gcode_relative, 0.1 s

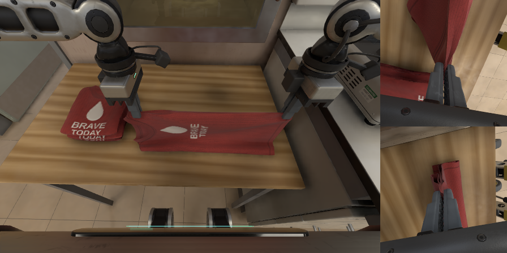R 363 -247 887, -9 0 -100, -100 1 9, 3. L 367 137 887, -9 0 -100, -100 1 9, 4. Base. Head 0 56. Camera 111 0 1201, 56 0 -83, 0 -100 0

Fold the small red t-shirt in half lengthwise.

T1 G91 G1 X-6.3 Y0.3 Z3.5 A0.0 B0.0 C0.0 S0.0
T2 G91 G1 X-6.6 Y0.2 Z4.0 A0.0 B0.3 C0.0 S0.0
